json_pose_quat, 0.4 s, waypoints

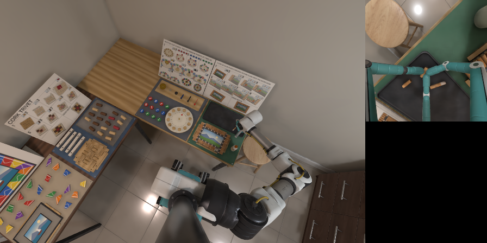R 534 -220 -15, 0 0 -100, -21 98 0, 4, tips 0 -12 168, 5 4 168, -6 4 168. Camera 28 14 1178, 33 15 -93, 39 -92 0
{"arm": {"position": [0.534, -0.220, -0.015], "rotation": [0.001, -0.108, 0.994, 0.001], "gripper": 0.004, "thumb": [0.000, -0.012, 0.168], "index": [0.005, 0.004, 0.168], "middle": [-0.006, 0.004, 0.168]}}

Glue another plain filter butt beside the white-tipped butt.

{"arm": {"position": [0.535, -0.219, -0.005], "gripper": 0.000, "thumb": [0.000, -0.007, 0.165], "index": [0.001, 0.001, 0.165], "middle": [-0.002, 0.001, 0.165]}}
